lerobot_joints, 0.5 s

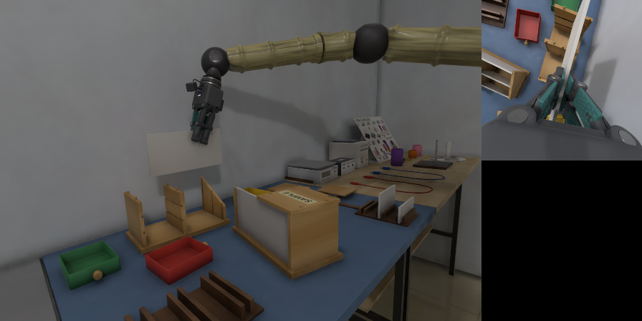R joints 105 0 71 57 -55 -67 -34, 894 255 256, 2 35 -94, 99 -11 -2, 4. Torso joints 620. Base. Camera 274 712 306, 69 -70 -16, -72 -70 -5
{"j1.pos": 105.2, "j2.pos": -0.1, "j3.pos": 71.4, "j4.pos": 56.7, "j5.pos": -54.8, "j6.pos": -67.1, "j7.pos": -33.5, "grip.pos": 4, "t1.pos": 619.7, "forward.pos": 0.0, "left.pos": 0.0, "turn_left.pos": 0.0}

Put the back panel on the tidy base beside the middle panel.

{"j1.pos": 100.7, "j2.pos": -10.0, "j3.pos": 71.5, "j4.pos": 38.2, "j5.pos": -54.2, "j6.pos": -70.2, "j7.pos": -39.6, "grip.pos": 0, "t1.pos": 619.2, "forward.pos": -0.1, "left.pos": 0.0, "turn_left.pos": 0.0}
